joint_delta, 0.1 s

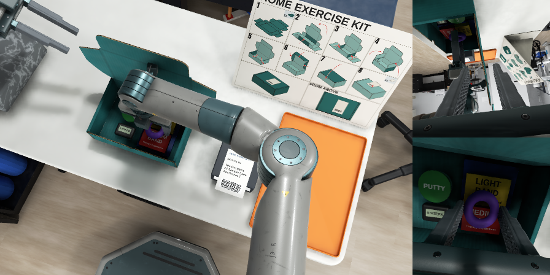R joints 80 -2 -98 81 -98 81 -95, 555 140 792, 0 0 -100, 0 -100 0, 61. L joints 75 60 -75 67 142 -84 91, 645 374 981, 0 -86 -51, 100 -1 0, 42. Torso joints 672. Base. Camera 317 -93 1767, 25 9 -96, 33 -94 0

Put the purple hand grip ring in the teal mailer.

R491499493495491491499491 L495497503522499521514500 B500500500
